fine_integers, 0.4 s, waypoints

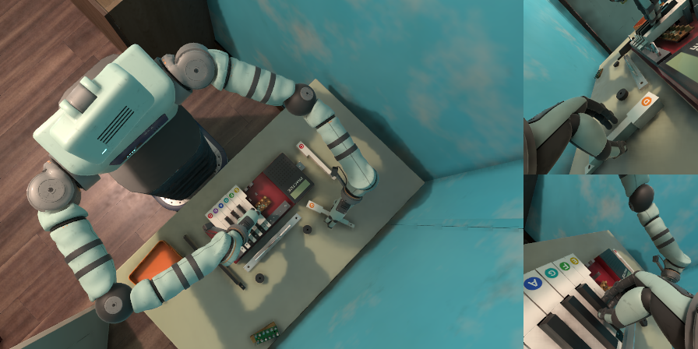R 478 62 65, 0 5 -100, 0 100 5, 5, tips 13 29 104, 20 47 105, 5 47 106. L 658 257 22, 5 -14 -99, -33 93 -14, 30, tips 12 -18 104, 20 -60 105, 5 -61 105. Base. Camera 499 69 1208, -8 10 -99, 71 71 1
47774,6242,6519,-63,-31358,-794,544,1278,2915,10439,2022,4721,10542,522,4719,10558,65784,25682,2242,-5330,30655,-2206,2958,1219,-1846,10441,1980,-6045,10550,490,-6083,10537,0,0,0

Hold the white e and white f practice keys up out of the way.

47833,6015,9807,-63,-31358,-801,0,1464,4482,9865,1878,3939,10253,470,4004,10225,63825,24059,6930,-4412,30897,-2129,2981,1234,-1772,10443,1974,-6058,10550,486,-6092,10533,14,0,3
